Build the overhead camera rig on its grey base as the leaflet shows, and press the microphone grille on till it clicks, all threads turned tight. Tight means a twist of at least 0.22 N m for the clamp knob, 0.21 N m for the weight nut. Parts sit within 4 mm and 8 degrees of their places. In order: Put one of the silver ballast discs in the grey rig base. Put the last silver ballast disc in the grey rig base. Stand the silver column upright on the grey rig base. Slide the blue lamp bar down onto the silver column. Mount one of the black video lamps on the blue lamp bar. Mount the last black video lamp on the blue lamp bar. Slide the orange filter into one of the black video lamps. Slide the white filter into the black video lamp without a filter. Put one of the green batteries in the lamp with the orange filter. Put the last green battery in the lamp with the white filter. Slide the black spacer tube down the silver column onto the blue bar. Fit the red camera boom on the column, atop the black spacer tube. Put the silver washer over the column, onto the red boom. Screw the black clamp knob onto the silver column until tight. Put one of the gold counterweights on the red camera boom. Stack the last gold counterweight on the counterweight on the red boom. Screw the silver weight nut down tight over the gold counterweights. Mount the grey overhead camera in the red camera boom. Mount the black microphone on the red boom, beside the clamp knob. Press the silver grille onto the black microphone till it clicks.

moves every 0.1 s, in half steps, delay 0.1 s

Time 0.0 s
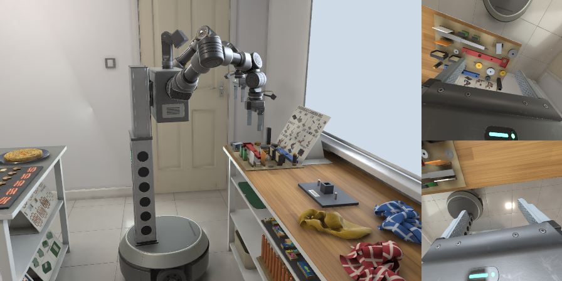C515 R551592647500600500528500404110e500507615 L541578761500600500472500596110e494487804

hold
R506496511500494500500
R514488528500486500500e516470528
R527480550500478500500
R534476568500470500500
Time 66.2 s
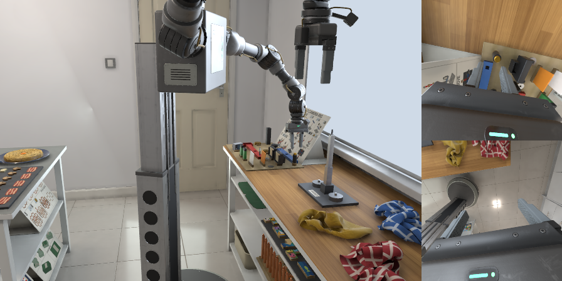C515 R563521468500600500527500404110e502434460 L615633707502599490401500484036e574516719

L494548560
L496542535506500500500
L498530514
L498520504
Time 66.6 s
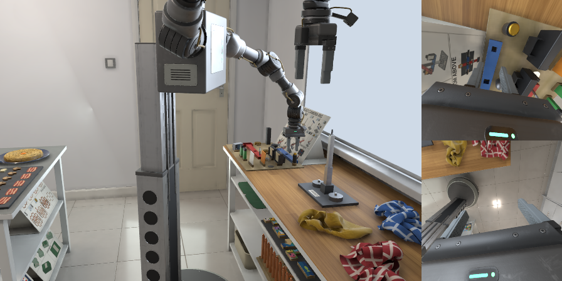C515 R563521468500600500527500404110e502434460 L614643721499600500401499483036e575525714

hold
L500502500
hold
hold
L500520500
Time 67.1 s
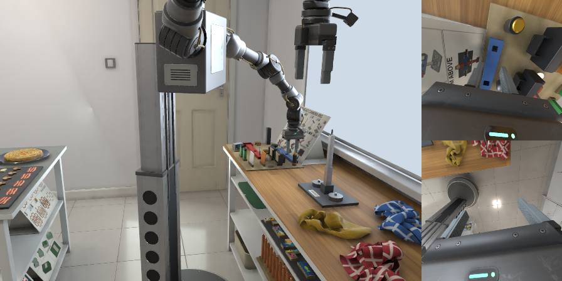C515 R563521468500600500527500404110e502434460 L614645722500600500401500483036e575526713

L503538499498500499500
L501546498
L502538501
L500524500
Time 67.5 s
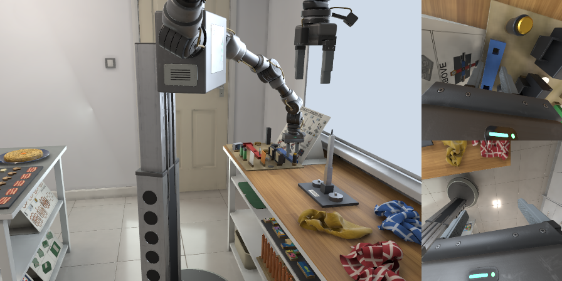C515 R563521468500600500527500404110e502434460 L614652721500600499401500483036e575535707

hold
hold
hold
hold
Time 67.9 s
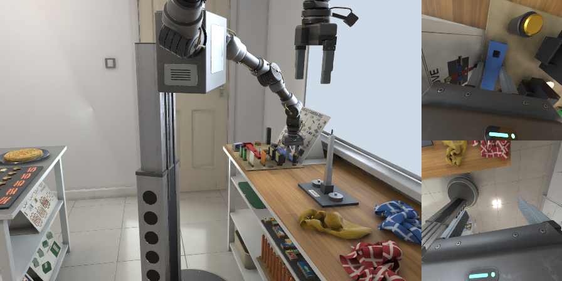C515 R563521468500600500527500404110e502434460 L614654721500600499401500483036e575536706

L500500500500500500463
hold
hold
hold
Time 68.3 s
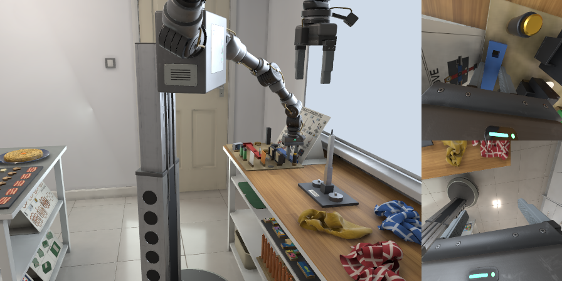C515 R563521468500600500527500404110e502434460 L614654721500600499401500483031e575536707

hold
hold
L500472500
L501444498
L502410494
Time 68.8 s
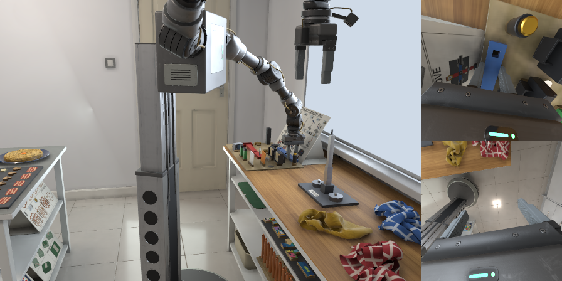C515 R563522468500600500527500404110e502434460 L614651721500600499401500483031e575534708

L502396486500500500500
L504388474
L505390463
L508392454
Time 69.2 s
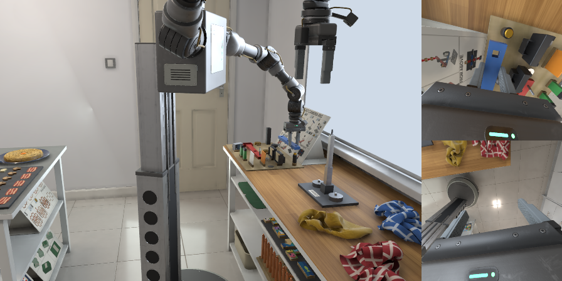C515 R562521468500600500527500404110e502434460 L615631718501600500401501483031e573516719

L509396447
L511402437
L511406431
L513412423
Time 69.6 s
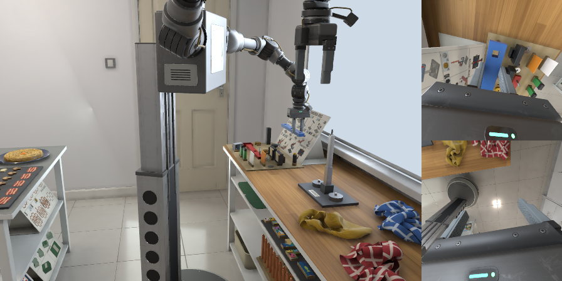C515 R563521468500600500527500404110e502434460 L617608705501600499401501483031e572501724

L514418419
L516422409
L517428407
L517436403e541462454
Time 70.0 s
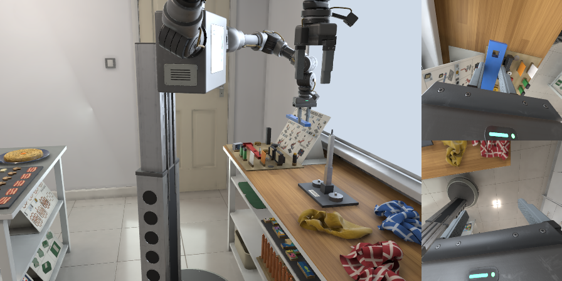C515 R563521468500600500527500404110e502434460 L620594690501600499401500483031e575496721

L517442401
L517446397
L518450393
L518458393
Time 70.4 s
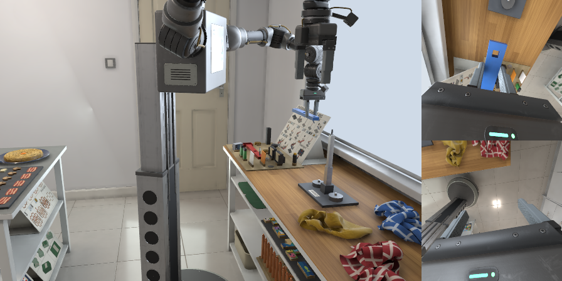C515 R563521468500600500527500404110e502434460 L623581667500600500401500483031e585488708

L517464390
L518470388e543474412
L518474388e540468404
L519480387e536474398
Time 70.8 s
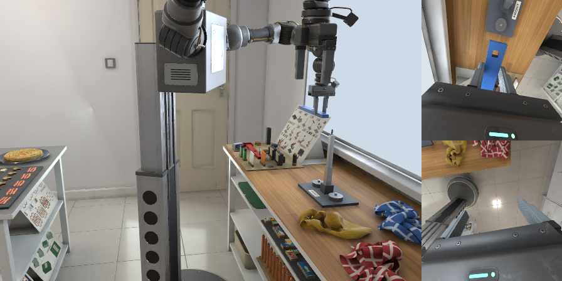C515 R563521468500600500527500404110e502433460 L627575645500600499401500483031e594483690

L519486387e531486394
L519492387500498500500e527500394
L519496387e522504390
L519502387
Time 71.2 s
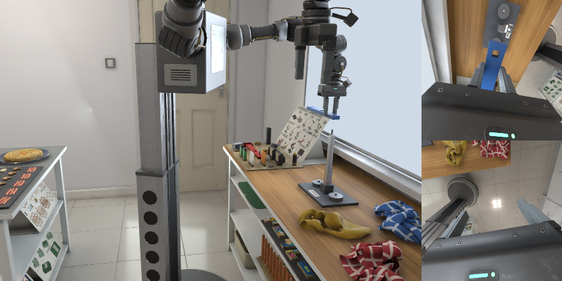C515 R563521468500600500527500404110e502434460 L631573622500600500402499482031e599482669

L519506387501500498500
L517512390
L516516398
L512516418
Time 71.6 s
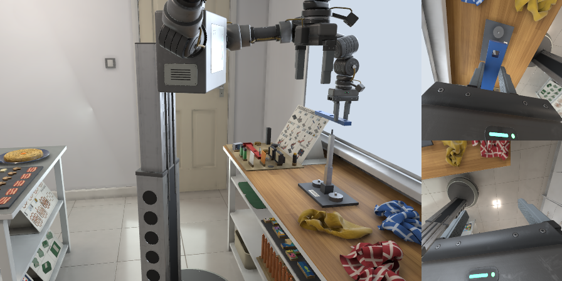C515 R563522468500600500527500404110e502434460 L635576599500600500402500482031e600485646

L509512443
L506508466
L505504483
L502502494
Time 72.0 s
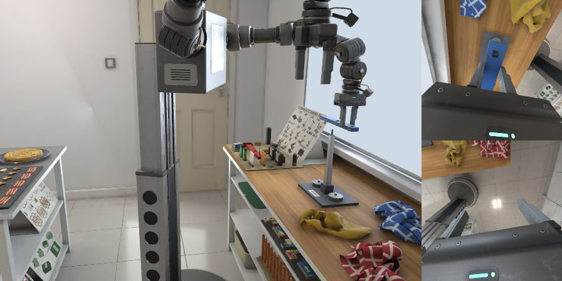C515 R563522468500600500527500404110e502434460 L636578591500600500402500482031e599488635

hold
hold
L486502498
L472504495502500501500
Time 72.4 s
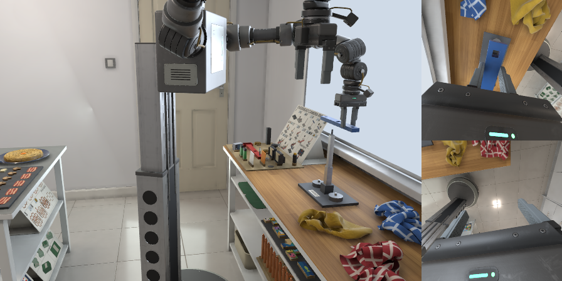C515 R563522468500600500527500404110e502434460 L636578590500600500402500482031e599488635

L469508496
L476510496
L487514499
L496516500
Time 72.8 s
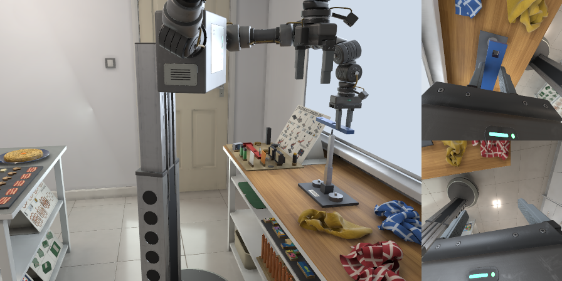C515 R562521468500600500527500404110e502434460 L631580589500600500402500482031e599489637

L500520500
L500522500
L499528502
L499532502
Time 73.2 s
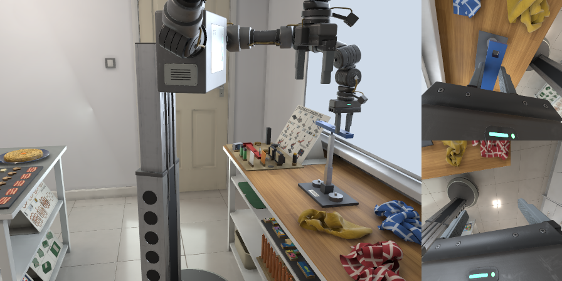C515 R563522468500600500527500404110e502434460 L631585589500600500402500482031e599492636

L499528502
L498520499
L500510500
L500504500
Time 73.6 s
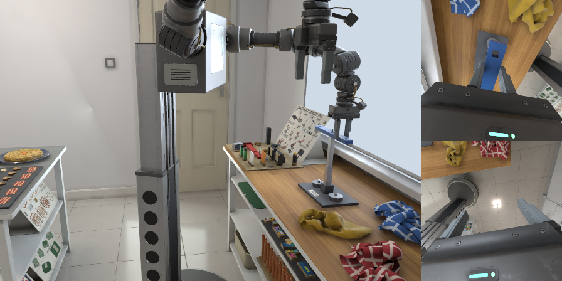C515 R563522468500600500527500404110e502434460 L631590589500600500402500482031e599496635

hold
hold
hold
L499522502
L499550502
